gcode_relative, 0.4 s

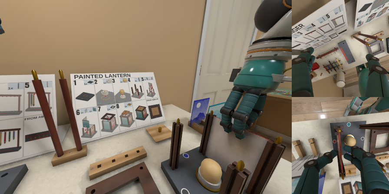R 411 -191 157, -5 11 -99, -44 89 12, 15, tips 0 -16 145, 12 16 147, -12 16 146. L 415 419 377, -1 0 -100, 1 -100 0, 126, tips 0 75 145, 12 -74 147, -12 -74 147. Base. Camera 201 7 291, 95 7 -29, 8 -100 0

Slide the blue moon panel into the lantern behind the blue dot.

T1 G91 G1 X0.0 Y0.0 Z20.9 A0.0 B0.0 C0.0 S15.5
